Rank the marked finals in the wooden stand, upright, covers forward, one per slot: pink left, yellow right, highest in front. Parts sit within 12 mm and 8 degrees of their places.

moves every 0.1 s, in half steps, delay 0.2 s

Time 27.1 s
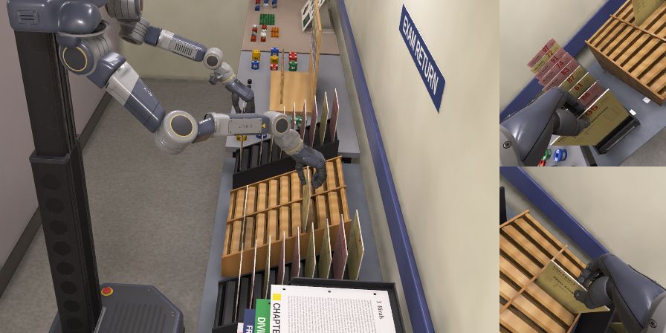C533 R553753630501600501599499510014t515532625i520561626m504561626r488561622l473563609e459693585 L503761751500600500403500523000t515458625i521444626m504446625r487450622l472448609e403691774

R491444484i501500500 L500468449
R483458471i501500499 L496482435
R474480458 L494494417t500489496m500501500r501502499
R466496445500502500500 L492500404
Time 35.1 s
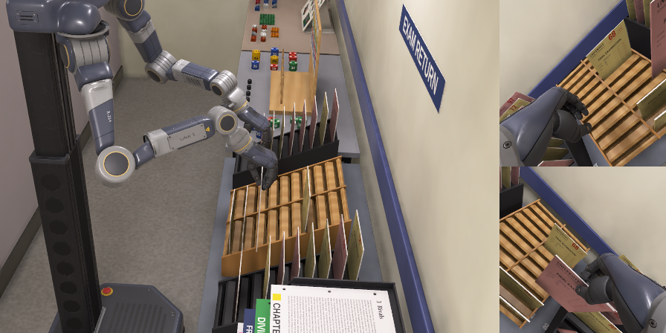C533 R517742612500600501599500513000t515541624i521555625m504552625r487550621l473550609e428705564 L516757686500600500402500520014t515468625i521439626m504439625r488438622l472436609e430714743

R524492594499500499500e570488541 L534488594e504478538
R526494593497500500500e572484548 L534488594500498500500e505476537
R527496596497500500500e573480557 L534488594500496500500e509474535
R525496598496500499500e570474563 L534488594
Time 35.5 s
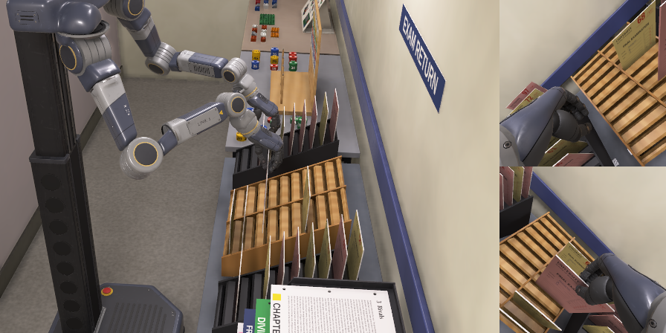C533 R523741633499600499599501513000t515541624i521555625m504552625r487549621l473550609e443702573 L524755707500600499402500518014t515468625i521439626m504439625r488438622l472436609e430709752

R525494598496500499500e566472570 L534488594
R525492598496498499500e562468577 L534486594500498500500
R525494598496498499500e556466585 L532488593
R524494594496500499500e547464588 L532492587501498499500
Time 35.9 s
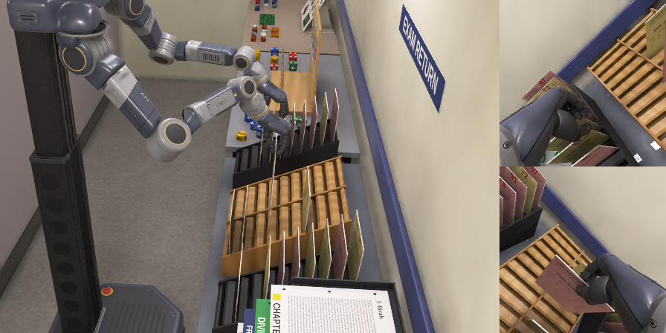C533 R529741655499600496599502513000t515541624i521555625m504552625r487549621l473550609e458696589 L532752729499600499401499517014t515468625i521439626m504439625r488438622l472436609e432702759

R522496587496500499500 L527500578
R518494570496500499500 L520506561
R513496555 L517510544500498500500
R508496536 L508512524
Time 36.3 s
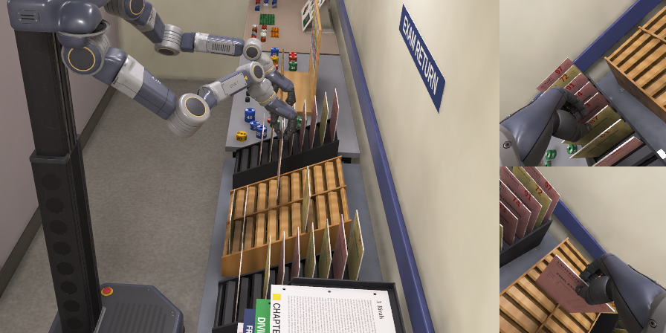C533 R535740675499600491599502513000t515541624i521555625m504552625r487549621l473550609e466689608 L538753747500600499401500516014t515468625i521439626m504439625r488438622l472436609e435697762

R504496520 L502512510
R502496507
R499498501 L497500497
hold
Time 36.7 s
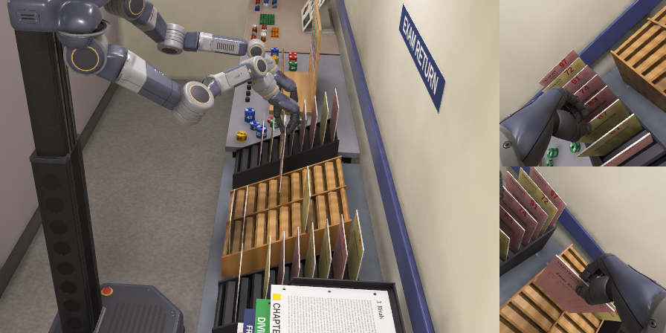C533 R537740681499600491599502513000t515541624i521555625m504552625r487549621l473550609e467686614 L540755751499600499401500515014t515468625i521439626m504439625r488438622l472436609e437697762

hold
hold
hold
Rt499510496i500494498r501500500
R495500493 L495498493
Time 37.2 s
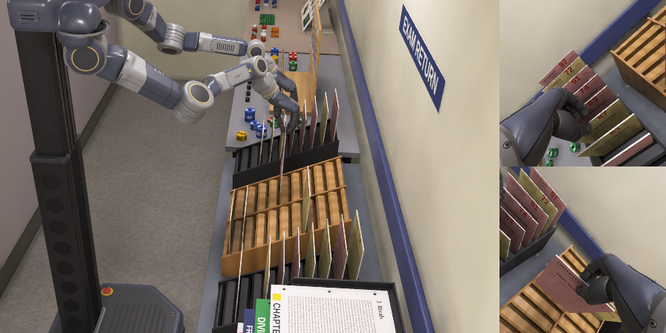C533 R537740681499600491599502513000t515541624i521555625m504552625r487549621l473550609e467686615 L540755751500600499401500515014t515468625i521439626m504439625r488438622l472436609e437697762

R497500492 L497496492
hold
R497498497
hold
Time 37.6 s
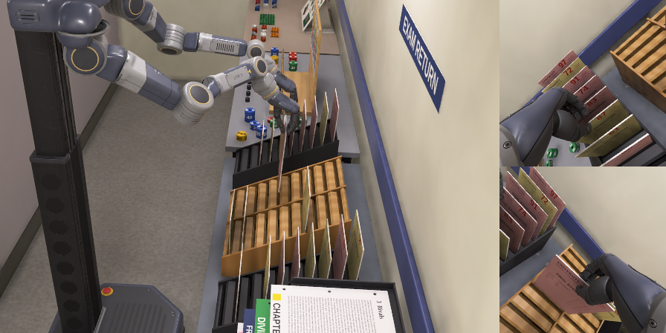C533 R537740680499600491599502513000t515541624i521555625m504552625r488550622l473550609e467686614 L540755750500600499401500515014t515468625i521439626m504439625r488438622l472436609e437697762

hold
R494498497 L493498499 B501500500
R489498498 L490498499 B503500500
R486498498 L486498498 B506500500
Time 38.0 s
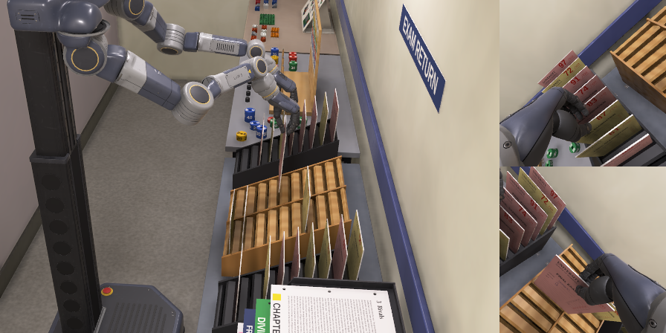C533 R537740680499600491599502513000t515541624i521555625m504552625r488550622l473550609e467687614 L540755750500600499401500515014t515468625i521439626m504439625r488438622l472436609e437697762

R483500498 L483500498 B508500500
R479500500 L479500500 B510500500
R474500499 L474498499 B512500500
R472498499 L472498499 B514500500
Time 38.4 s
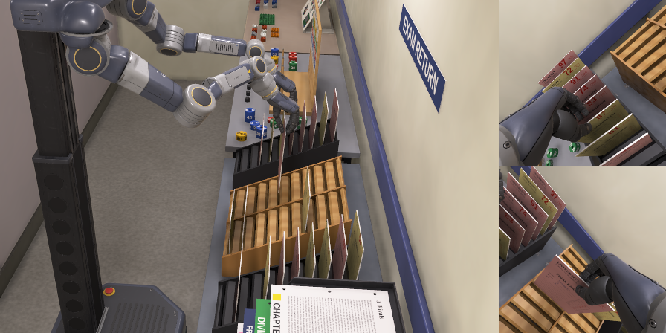C533 R536740680499600491599502513000t515541624i521555625m504552625r488550622l473550609e470688612 L540755750500600500401500515014t515468625i521439626m504439625r488438622l472436609e437699762

R469498499e500502492 L469498499 B515500500
R469498499e500502492 L469498499 B515500500
R469498499499500501500 L470498500 B514500500
R470498500 L470498500e478504504 B514500500
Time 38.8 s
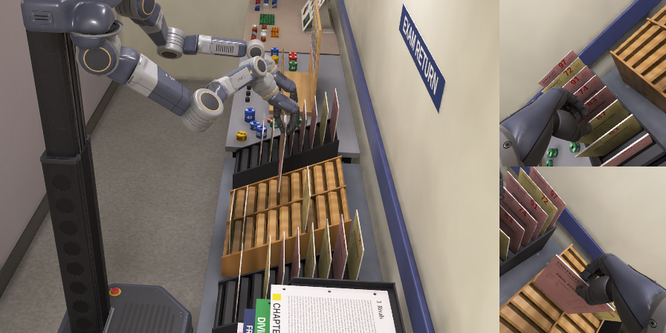C533 R537740680500600491599502513000t515541624i521555625m504552625r488550622l473550609e475690609 L540755750500600499401500515014t515468625i521439626m504439625r488438622l472436609e437701762

R470498500 L470498500 B513500501
R474498499 L473498500 B511500501
R480498498 L477498498 B509500500
R482498500 L483496498 B508500499
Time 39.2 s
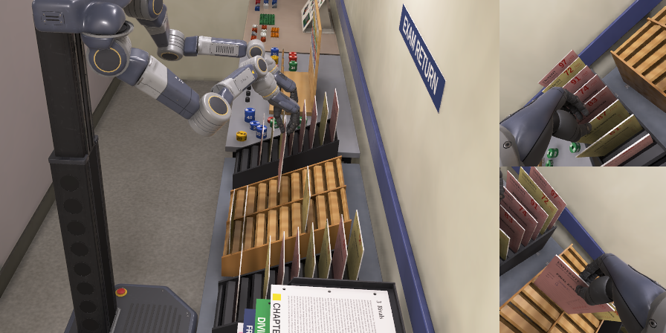C533 R537740680499600491599502513000t515541624i521555625m504552625r488550622l473550609e480692608 L540756750500600499401500515014t515468625i521439626m504439625r488438622l472436609e436703762

R486500498 L487496499 B506500500
R491500498t500509497m500496498r499500500 L491498498
hold
hold
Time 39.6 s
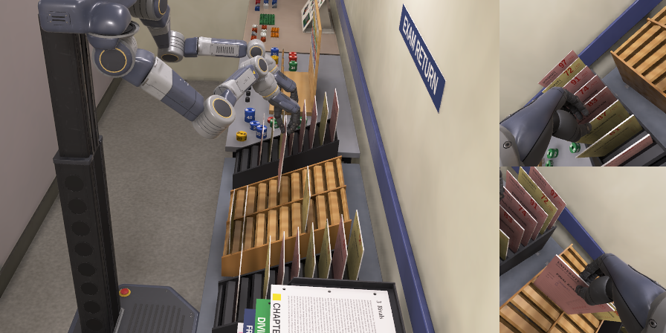C533 R537740680499600491599503513000t515541624i521555625m504552625r488550622l473550609e482693607 L540755750500600500401500515014t515468625i521439626m504439625r488438622l472436609e437704761

hold
hold
R500498497
hold
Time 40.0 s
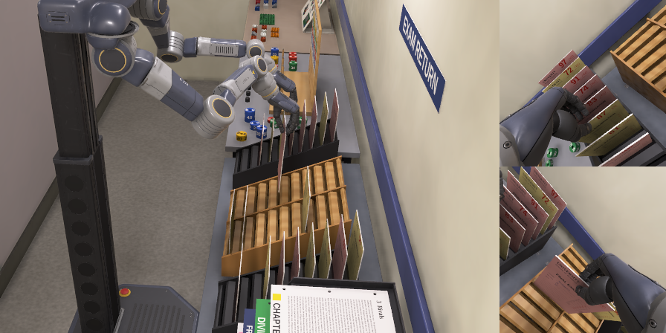C533 R536740680499600491599502513000t515541624i521555625m503552625r487550622l473550609e482693607 L540755750500600499401500515014t515468625i521439626m504439625r488438622l472436609e437704761

L499498499
hold
hold
R499516499 L500502497
R501534499497502500500 L503510497501500499500
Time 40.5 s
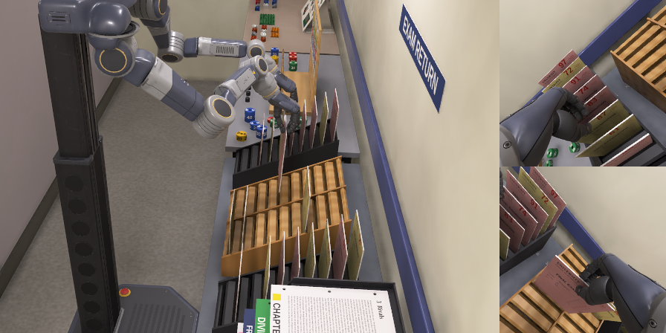C533 R537740680499600491599502513000t515541624i521555625m503552625r487550622l473550609e482693607 L540755750500600499401500515014t515468625i521439626m504439625r488438622l472436609e437704761

R501540499 L503520497
R501536501 L500524497
R503528503499500499500 L494524497
R505516507 L490522499
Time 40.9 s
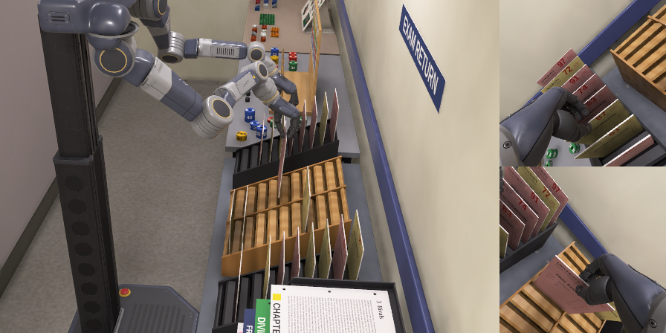C533 R537747680498599489599503512000t515540624i521555625m503552625r487550622l473550609e480695609 L541759750500600500401500515014t515468625i521439626m504439625r488438622l472436609e437705760

R505510510500500500500 L484522499
R506510508 L483520498
R502516504 L487520499
R496522496503500500500 L491518498t500494500i500505500m500504501r500504500l500505500
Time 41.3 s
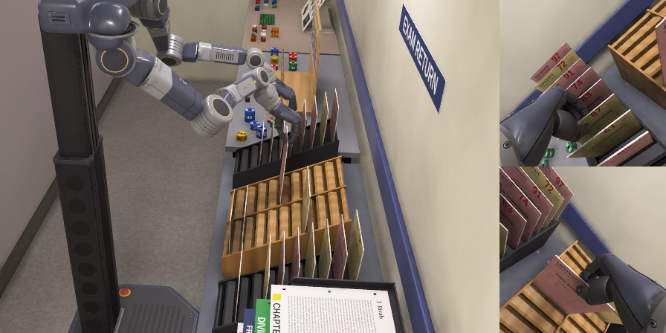C533 R539751682498599489599503512000t515540624i521555625m503552625r487550622l473550609e480694613 L539764750500600500401500515014t515468625i521439626m504439625r488438622l472436609e435707758

R488532487506500500500 L494512497i500506500r500505500
R485540481507500498500 L497504497t500493500i500506500m500505500r500505500l500506500
R486546477510500498500m501497498r501498499e483522474 L497500497t500494499i500506499m500506499r500505500l500506500
R490546478511500499500 Lt500495499i500506499m500506499r500505500l500506500
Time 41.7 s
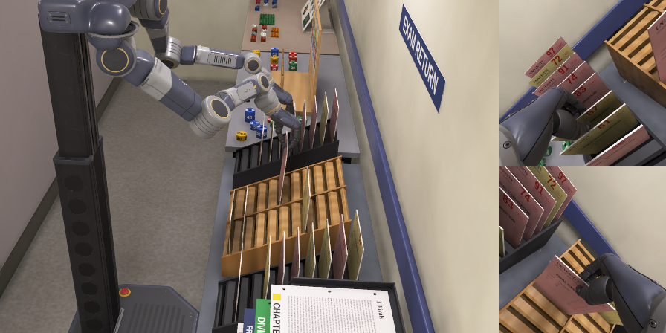C533 R538758681498600491599503512000t515540624i521555625m503552625r487550622l473550609e477698610 L537768750500600500401500515005t515463625i521443626m504443626r488442622l472441609e434708757

R495538482508500500500 L499498499t500495498i500503499m500501499r500507500l500505500
R496528486507500498500 Lt501491497i499504498
R497514492 Lt501486495i499505498m500501499
R498502496 Li499506497m500502499r500502499
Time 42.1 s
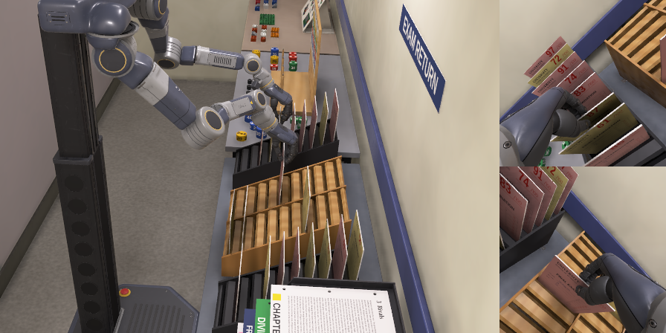C533 R537767678499600498599501512000t515540624i521555625m504552625r488550621l473550609e474702606 L537768750500600500401500515000t515460625i522446626m504446625r488448622l472448610e435708757

Lt501488496i499507497r500502499
Lt501489496
Rt500507498i500495499m500498499r500499500
Rt500502500i500498500m500499500r500499500 L499490499500502500500
